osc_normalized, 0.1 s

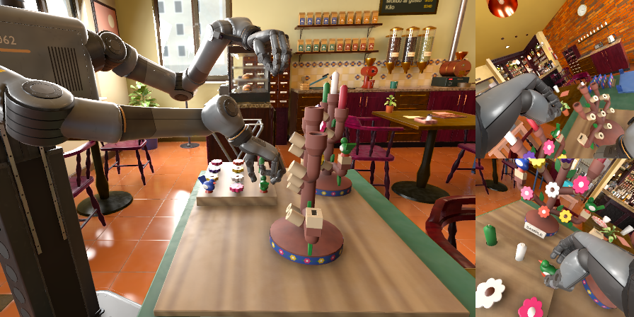R 596 240 86, -7 16 -98, 92 39 0, 36, tips 17 21 124, 26 74 125, 6 73 125, -13 41 67. L 620 258 374, 40 -35 -85, -81 30 -51, 0, tips 16 -41 123, 24 -52 125, 6 -50 124, -13 -41 61. Base. Camera 824 -409 369, -41 86 -31, 91 42 -2

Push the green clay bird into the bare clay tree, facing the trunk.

[0.001, 0.000, -0.034, 0.000, 0.000, 0.000, 0.40, 0.000, 0.012, 0.000, -0.001, -0.013, 0.000, 0.000, -0.013, 0.000, 0.000, 0.000, 0.000, 0.000, 0.000, 0.000, 0.000, 0.000, 0.000, 1.00, 0.000, 0.000, 0.000, 0.000, 0.000, 0.000, 0.000, 0.000, 0.000, 0.000, 0.000, 0.000, 0.000, 0.000, 0.000]
